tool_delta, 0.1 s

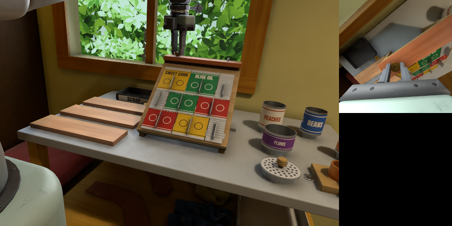R 36 77 859, 4 100 6, 67 1 -75, 25. Base. Camera 326, 2 34 94, 100 -6 0

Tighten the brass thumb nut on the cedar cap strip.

R501501500502499552475 B500500500
